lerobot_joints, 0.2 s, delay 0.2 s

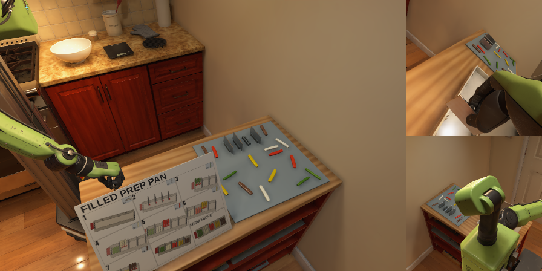R joints -54 65 82 4 59, 212 -540 115, -4 -11 -99, 100 5 -4, 0, tips 15 38 124, 24 54 125, 7 51 126, -10 42 57. Torso joints 940. Base. Camera 298 -1123 830, 30 65 -69, 90 -44 -1
{"j1.pos": -53.5, "j2.pos": 65.3, "j3.pos": 82.4, "j4.pos": 3.8, "j5.pos": 59.2, "grip.pos": 0, "thumb_x.pos": 15.3, "thumb_y.pos": 38.3, "thumb_z.pos": 123.8, "index_x.pos": 24.0, "index_y.pos": 53.7, "index_z.pos": 125.0, "middle_x.pos": 6.7, "middle_y.pos": 51.5, "middle_z.pos": 125.6, "ring_x.pos": -9.9, "ring_y.pos": 42.4, "ring_z.pos": 56.6, "t1.pos": 940.0, "forward.pos": 0.0, "left.pos": 0.0, "turn_left.pos": 0.0}

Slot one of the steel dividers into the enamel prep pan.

{"j1.pos": -49.6, "j2.pos": 62.7, "j3.pos": 73.8, "j4.pos": 14.3, "j5.pos": 53.6, "grip.pos": 0, "thumb_x.pos": 14.9, "thumb_y.pos": 45.7, "thumb_z.pos": 121.7, "index_x.pos": 23.0, "index_y.pos": 51.0, "index_z.pos": 124.8, "middle_x.pos": 5.8, "middle_y.pos": 47.4, "middle_z.pos": 123.5, "ring_x.pos": -9.8, "ring_y.pos": 41.7, "ring_z.pos": 57.1, "t1.pos": 940.1, "forward.pos": -0.2, "left.pos": 0.0, "turn_left.pos": 0.0}
